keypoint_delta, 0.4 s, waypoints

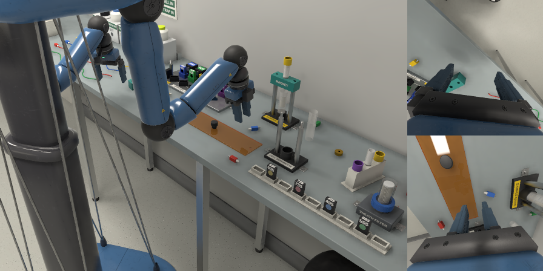R 136 737 1206, 16 98 8, 71 -17 69, 32. L -362 738 1492, 7 99 13, -97 4 26, 94. Base. Camera 824, 0 56 83, 100 0 0

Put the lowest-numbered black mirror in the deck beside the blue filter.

R558497367505499492505499492 L500500500 B500500500
